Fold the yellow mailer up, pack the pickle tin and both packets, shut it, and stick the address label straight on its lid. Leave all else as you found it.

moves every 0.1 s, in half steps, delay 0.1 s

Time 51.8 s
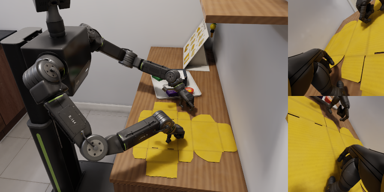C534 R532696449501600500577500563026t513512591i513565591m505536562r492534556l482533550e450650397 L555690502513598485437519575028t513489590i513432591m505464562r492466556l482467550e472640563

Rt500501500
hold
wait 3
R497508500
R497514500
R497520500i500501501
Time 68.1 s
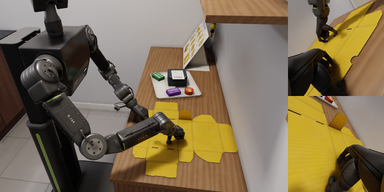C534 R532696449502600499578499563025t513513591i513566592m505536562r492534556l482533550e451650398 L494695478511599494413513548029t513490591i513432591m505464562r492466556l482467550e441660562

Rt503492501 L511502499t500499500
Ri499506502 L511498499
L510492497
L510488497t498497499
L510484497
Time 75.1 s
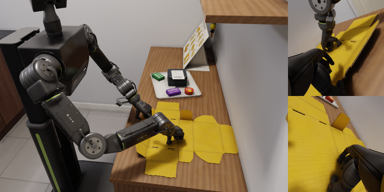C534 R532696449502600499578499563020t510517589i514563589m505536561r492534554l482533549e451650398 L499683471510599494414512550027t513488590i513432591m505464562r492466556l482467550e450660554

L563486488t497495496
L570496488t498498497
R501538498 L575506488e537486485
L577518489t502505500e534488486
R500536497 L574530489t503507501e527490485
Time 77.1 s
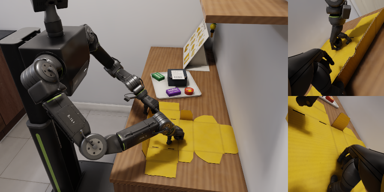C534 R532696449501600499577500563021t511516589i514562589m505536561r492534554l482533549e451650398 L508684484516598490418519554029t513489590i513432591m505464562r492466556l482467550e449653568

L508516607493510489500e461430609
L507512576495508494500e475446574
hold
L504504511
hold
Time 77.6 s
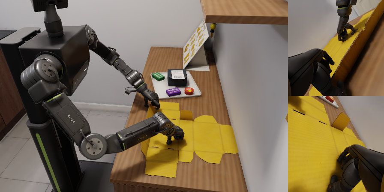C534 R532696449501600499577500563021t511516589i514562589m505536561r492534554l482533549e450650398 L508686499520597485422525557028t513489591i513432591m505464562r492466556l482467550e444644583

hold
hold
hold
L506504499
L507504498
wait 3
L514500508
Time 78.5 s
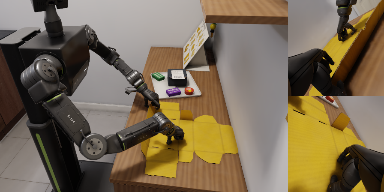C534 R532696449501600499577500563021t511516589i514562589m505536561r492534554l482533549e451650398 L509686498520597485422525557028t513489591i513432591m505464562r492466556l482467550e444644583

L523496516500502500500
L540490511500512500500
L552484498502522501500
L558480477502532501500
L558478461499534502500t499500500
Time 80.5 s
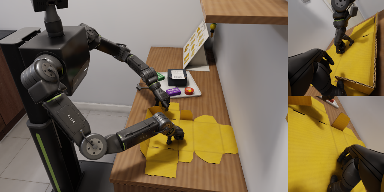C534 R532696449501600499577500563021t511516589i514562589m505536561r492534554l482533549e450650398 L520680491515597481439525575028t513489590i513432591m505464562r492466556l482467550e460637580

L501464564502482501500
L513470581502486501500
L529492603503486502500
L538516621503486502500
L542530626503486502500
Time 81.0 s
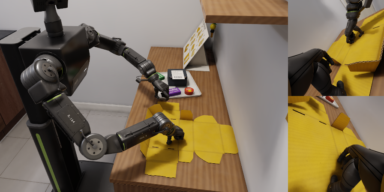C534 R532696449501600499577500563021t511516589i514562589m505536561r492534554l482533549e451650398 L523676510517597484430523568028t513489590i513432591m505464562r492466556l482467550e454628590

L538550611502486504500
L531566587503486502500
L520574556503488502500
L511568531502492501500
L507546513
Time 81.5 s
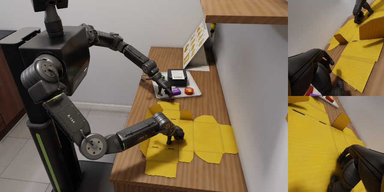C534 R532696449501600499577500563021t511516589i514562589m505536561r492534554l482533549e450650398 L528688528517598486424522561028t513489590i513432591m505464562r492466556l482467550e451626593

hold
hold
L504504498
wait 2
L524498496
L545492491
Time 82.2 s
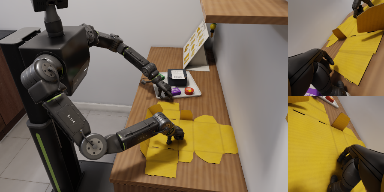C534 R532696449501600499577500563021t511516589i514562589m505536561r492534554l482533549e450650398 L528691528517598487424522561028t513489590i513432591m505464562r492466556l482467550e451627592

L569490490
L583494488
L585502488
L578512487
L556524490
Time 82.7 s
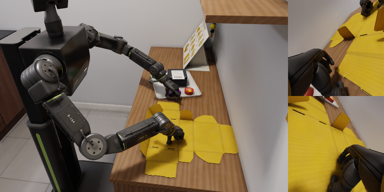C534 R532696449501600499577500563021t511516589i514562589m505536561r492534554l482533549e450650398 L542689526516598486424521561028t513489590i513432591m505464562r492466556l482467550e461629585

L535534491
L516534495
L506528495
L503518492
L501510488
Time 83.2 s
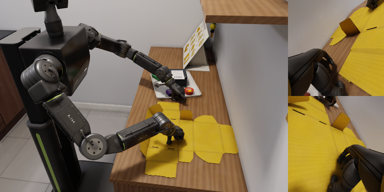C534 R532696449501600499577500563021t511516589i514562589m505536561r492534554l482533549e450650398 L547695525517598486424521561028t513489590i513432591m505464562r492466556l482467550e464632580

L501506486e505498496
L501504486
L503502490
L503498492
L504492495t502500500
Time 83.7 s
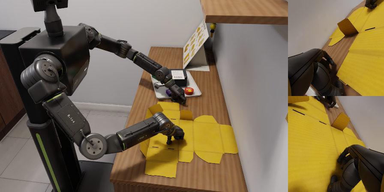C534 R532696449501600499577500563021t511516589i514562589m505536561r492534554l482533549e450650398 L547695523517598487424521561029t511489590i513432591m505464562r492466556l482467550e464632580

L504486495
L504480495t503500500
L503476492
L503472492t504500500
L503472490
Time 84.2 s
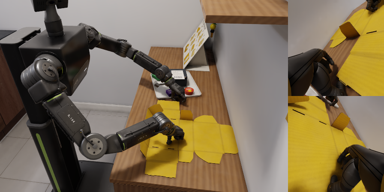C534 R532696449501600499577500563021t511516589i514562589m505536561r492534554l482533549e450650398 L547691523517598487424521561029t511489591i513432591m505464562r492466556l482467550e464630582

L503470490
L503472487t504499500
L502474484t505499500
L502480481
L500486480
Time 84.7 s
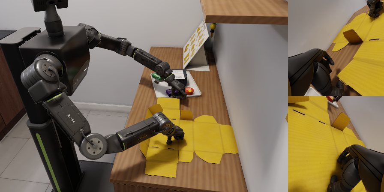C534 R532696449501600499577500563021t511516589i514562589m505536561r492534554l482533549e450650398 L547684521517598487424521561029t512489591i513432591m505464562r492466556l482467550e464628583

L502490478
L502496481
hold
hold
hold
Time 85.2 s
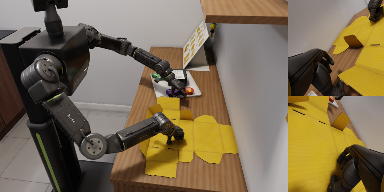C534 R532696449501600499577500563021t511516589i514562589m505536561r492534554l482533549e450650398 L546682519517598487424521561028t512489591i513432591m505464562r492466556l482467550e465629582

Lt504499499
hold
L503500490
L502494478t504500499
L499484462
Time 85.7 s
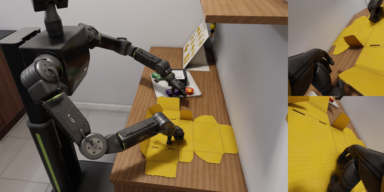C534 R532696449501600499577500563021t511516589i514562589m505536561r492534554l482533549e450650398 L546682519517598487424521561028t513488590i513432591m505464562r492466556l482467550e465628582

L497478442
L495480428
L494492420t504501500
L494506420t503502500
L494520427
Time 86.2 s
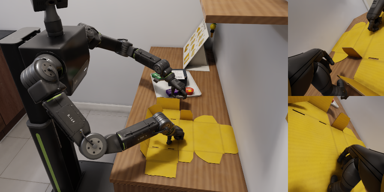C534 R532696449501600499578500563021t511516589i514562589m505536561r492534554l482533549e451650398 L545677507517598487424521561027t516487590i513432591m505464562r492466556l482467550e468632577

L495526438500502500500t500503500
L497528452501506498500
L497522468505514496500t498504500
L498514483509526495500t498503500
L494502501511536493500t498502500
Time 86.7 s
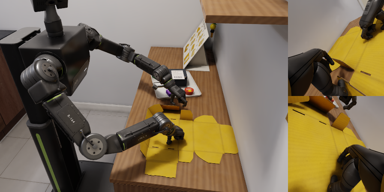C534 R532696449501600499577500563021t511516589i514562589m505536561r492534554l482533549e451650398 L543680496517598488427521565029t515490591i513432591m505464562r492466556l482467550e470635571

L488494521513542493500
L477492536515546491500t499501500
L466494544515546491500
L456498544513546493500t500500499
L447504540515546494500t500499499
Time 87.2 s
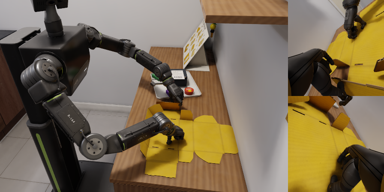C534 R532696449501600499577500563021t511516589i514562589m505536561r492534554l482533549e450650398 L538679502521597492452518586030t513491591i513432591m505464562r492466556l482467550e469627579

L447510532515546494500
L454514523515546494500
L464518517515546494500
L469520514515546494500t500499500
L470520512515546494500
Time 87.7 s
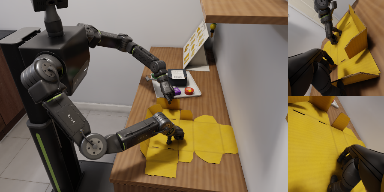C534 R532696449501600499577500563021t511516589i514562589m505536561r492534554l482533549e450650398 L528681508524597495484509598029t513489591i513432591m505464562r492466556l482467550e466623585

L470520512513546493500
L477518510512538494500
L488512506
hold
hold
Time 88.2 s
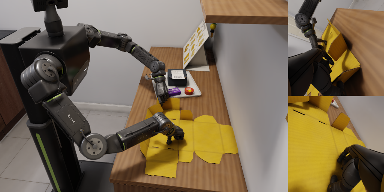C534 R532696449501600499577500563021t511516589i514562589m505536561r492534554l482533549e450650398 L522684511528596496511501599028t513489591i513432591m505464562r492466556l482467550e465623585

hold
Lt500498500i500503500
Lt501495500i501505500
hold
Lt500501500i500505500
Li500505500
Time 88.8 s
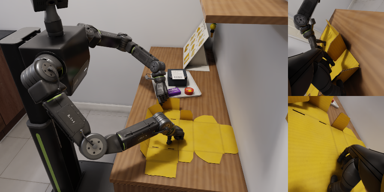C534 R532696449501600499577500563021t511516589i514562589m505536561r492534554l482533549e450650398 L522684511528596496511501599022t513485591i514437591m505464562r492466556l482467550e465623585

Li500505500
Lt500501500i500505500
Li500505500
Li500505500
Li500505500
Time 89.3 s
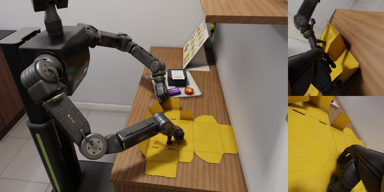C534 R532696449501600499577500563021t511516589i514562589m505536561r492534554l482533549e450650398 L522684510528596496511501599022t513488591i514444592m505464562r492466556l482467550e465623585

Li500505500
Li501505500
Li501505500
Li501505500
Li500505500
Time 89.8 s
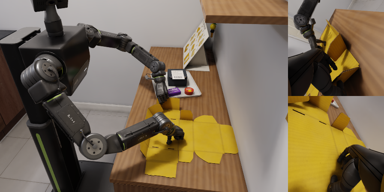C534 R532696449501600499577500563021t511516589i514562589m505536561r492534554l482533549e450650398 L522684510528596496511501599018t513488591i516451592m505464562r492466556l482467550e465623585

Li500505500
Lt500497500i500502499
Lt501492499i501505497m500500499r500500498l500500498
Lt501488498i502508495m500500497
Lt501489497i502508495r500500497l501500498
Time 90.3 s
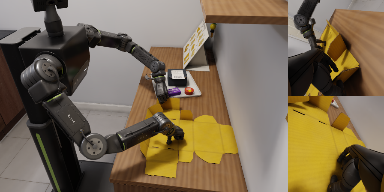C534 R532696449501600499577500563021t511516589i514562589m505536561r492534554l482533549e450650398 L522684511528596496511501599010t513483590i516458590m505464561r492466555l482467549e465623585

Lt501491498i502508496m500500497l501500498
Lt501491498i501507497m500500497r500500498
L501502498t501492498i501507497r500500498l500500498
L500498497t501491496m500500497r500500498l500500498
L498492496i502508494r500500498
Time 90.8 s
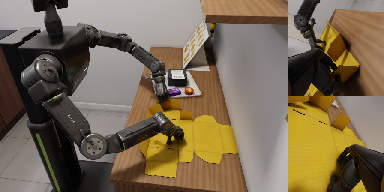C534 R532696449501600499577500563021t511516589i514562589m505536561r492534554l482533549e450650398 L522683511528596496511501599000t514474591i517462589m505464557r492466552l482467546e465623585

L496482492503500500500i502509493m500500498r500500498l500500498
L497472488508498499500m500500498r500500498
L497460478514496498500e517480498
L497452465516496499500e529478489
L495446448517496498500m500499499r500499499l500499499
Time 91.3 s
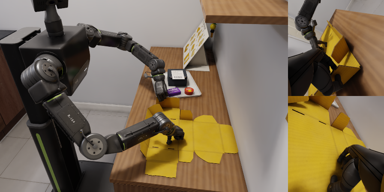C534 R532696449501600499577500563021t511516589i514562589m505536561r492534554l482533549e450650398 L521678508529596501510496599000t514474591i517462590m505464554r492466549l482467544e468620585

L493444431517496498500
L490452414517494498500
R500532497 L488464405517494498500
L489480400514496498500t502493496i502510491r499499499l500499499
L489494406514496498500
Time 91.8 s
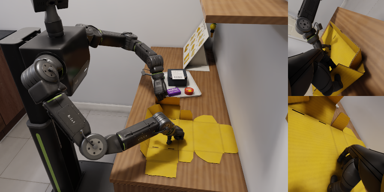C534 R532696449501600499577500563021t511516589i514562589m505536561r492534554l482533549e451650398 L519668494530595513506484599000t513473590i517462591m505463553r492465548l482466543e478620574

L493502424
L497506452
L503502500497500500500
L509500545492502501500
L515504582486504502500
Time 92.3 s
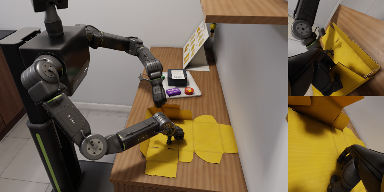C534 R532696449501600499577500563021t511516589i514562589m505536561r492534554l482533549e451650398 L517668484530594518505480598000t512473590i517461591m505463553r491465547l482465543e481621569

L517512596485504503500t503494497r500499499
L514514574489504501500
L509510540i503511490
hold
L504502501499500502500
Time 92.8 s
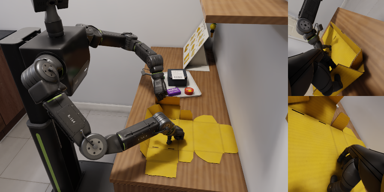C534 R532696449501600499577500563021t511516589i514562589m505536561r492534554l482533549e451650398 L519669498530595510507487599000t513473590i517462590m505463553r491464547l482465542e474619579

hold
hold
hold
Lt501497499i501506496
Lt499500500i500501500
Lt500501500i500499500
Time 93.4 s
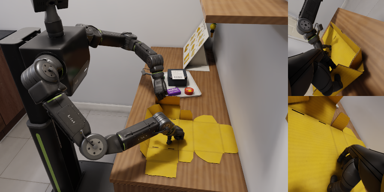C534 R532696449501600499577500563021t511516589i514562589m505536561r492534554l482533549e451650398 L519669498529595510507488599000t513473590i517462590m505463553r491464547l482465542e474619579

Lt500502500i500498501
Lt500503499i499498500
Lt500503500i499497501
Lt500507500i498488501m500501503r500501503l500501503
Lt500511501i498481500
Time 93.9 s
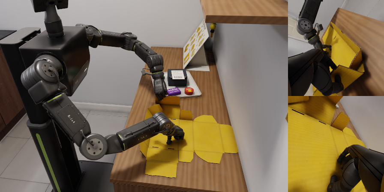C534 R532696449501600499577500563021t511516589i514562589m505536561r492534554l482533549e451650398 L519669498529595510507488599004t513477590i516458592m505463553r491464547l482465542e474619579

Lt500514502i498478500m500502504r500502506l501502505
Lt500511502i498485499m500500505r500500504l501501503
Lm500500505r500500503
Lm500499505r500500502l500500501
L504492498i500499500l500500501
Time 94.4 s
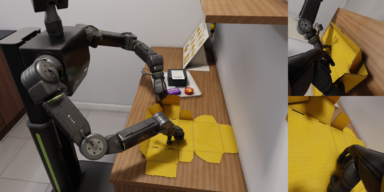C534 R532696449501600499577500563021t511516589i514562589m505536561r492534554l482533549e451650398 L519669498529595510507488599031t513493593i513435591m505464560r491465553l482467547e474619579

L504474495t500498498r500500502l500500501
L504456488499496502500t500497498l500500501
L507444481494488505500t500497498r500500501l500500501
L512448474489478511500t500497499r500501501l500500501
L519462472483470515500t500497500e513490490
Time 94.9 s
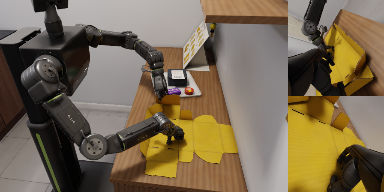C534 R532696449501600499577500563021t511516589i514562589m505536561r492534554l482533549e451650398 L519661496528596509504490599029t513490591i513434591m505463562r491466555l482467549e475617579

L522478472481464518500t501497500l501500501
L523486470479462517500
L523490470479460517500t500499500
L523490470479460517500
L522490472479462517500
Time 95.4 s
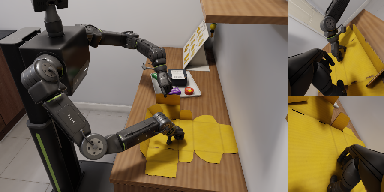C534 R532696449501600499577500563021t511516589i514562589m505536561r492534554l482533549e451650398 L523656490514599501478502597025t513487591i513434591m505463562r491466556l482467550e478618576

L522490472479462517500
L518492476482468514500
L514498485488480509500
hold
L507502498
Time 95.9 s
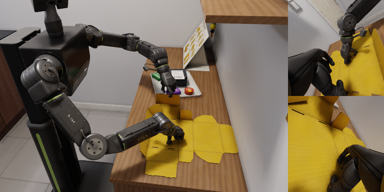C534 R532696449501600499577500563021t511516589i514562589m505536561r492534554l482533549e451650398 L525654485505599491456511589025t513487591i513434591m505463562r491466556l482467550e478620574

hold
hold
R497514498l500500501 L504520478502492501500
R499494494t502496501i499504502m500500501 L506540456505484504500
R505468484503502500500i499505502r500499501 L506566436505474506500
R513444467505502496500t502495501i499505502m500500501 L503580434508470506500
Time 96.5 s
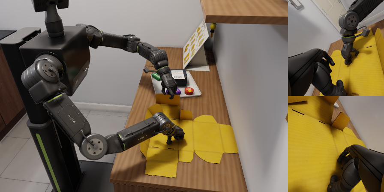C534 R532696449500600499577500563022t512515590i514563590m505536562r492534554l482533549e450650397 L527658481504600492451509587025t513487591i513434591m505463562r491466556l482467550e480623569

R525438438507502491500i500503501l501499501 L496596446509466505500
R536448411510504487500i500501500 L494606462508466503500
R548464393511504486500 L495616481508468503500
R553474386513504487500 L499618492506472502500
R549490394510504487500 L498608499506480502500
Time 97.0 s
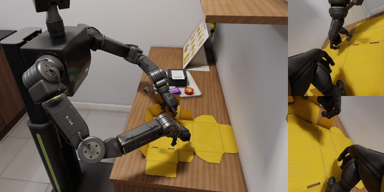C534 R539686434507600505579491561028t513511590i513567591m505536562r492533555l482532550e450645388 L527679472501600498432502573025t513487591i513434591m505463562r491466556l482467550e479635558

R539506407510506487500 L497594500e484534478
R521526433507504488500 L496574502
R507536458505504491500 L496556502500498500500
R500532480502502494500 L499532502
R498518493
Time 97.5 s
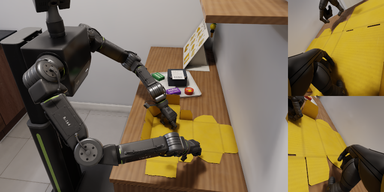C534 R546689418515598511579482558028t513511590i513567591m505536562r492533555l482532550e449644386 L527696471500600500427500568025t513487590i513435591m505463562r491466556l482467550e477640554

L499514502
Li500500501
Lt501500500
hold
Li500500502
Lt501501501
R502500501
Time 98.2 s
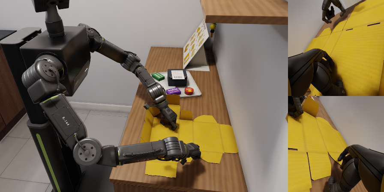C534 R546690417516598511579481558028t513511590i513567591m505536562r492533555l482532550e449645387 L527696471500600500427500568025t513487590i513435591m505463562r491466556l482467550e477640554

hold
hold
R502500501 Lt502500501
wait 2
R500500500 Li499499502
L496518502
L496522502
L498526503i499498503
L499528502
L499530502
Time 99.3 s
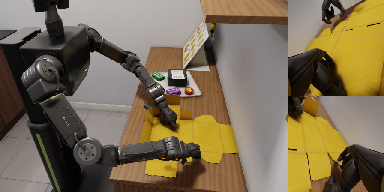C534 R546690417516598511579481558028t513511590i513567591m505536562r492533555l482532550e449644387 L527696471501600499427501568025t513487590i513435591m505463562r491466556l482467550e477640554

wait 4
Li499498503
hold
Lt503500501
Li499497503
hold
R503504500
R504516498
R504528498
R506532499
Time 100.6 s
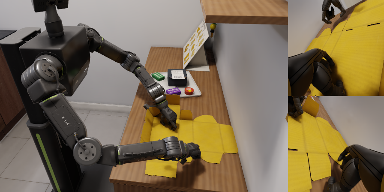C534 R546691417516598511579481558028t513511590i513567591m505536562r492533555l482532550e450645388 L527696471501600499427501568025t513487590i513435591m505463562r491466556l482467550e477640554

R505526504
R504516511
R505508516
R505504516
R504502511
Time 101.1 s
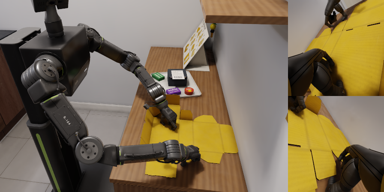C534 R546695419516598510579481558029t512511590i513567591m505536562r492533555l482532550e450646390 L527696471501600499427501568025t513487590i513435591m505463562r491466556l482467550e477640554

R504500508 Li499496504
R505498506 Lt504500502
R505492506t503502500
R505486506
R504478508t504503499
